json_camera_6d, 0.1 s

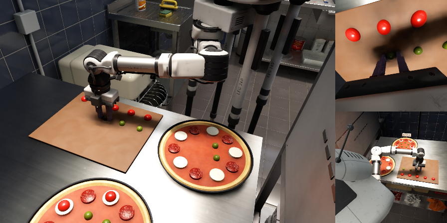R -235 17 899, -5 78 63, 94 25 -25, 29. Base. Camera 614, 4 -78 -63
{"arm": {"position": [-0.235, 0.017, 0.899], "rotation": [0.350, -0.573, 0.741, 0.935, 0.254, -0.246], "gripper": 0.029}, "base": [0.000, 0.000, 0.000]}

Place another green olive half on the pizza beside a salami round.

{"arm": {"position": [-0.235, 0.019, 0.900], "rotation": [0.350, -0.573, 0.741, 0.936, 0.254, -0.245], "gripper": 0.026}, "base": [0.000, 0.000, 0.000]}
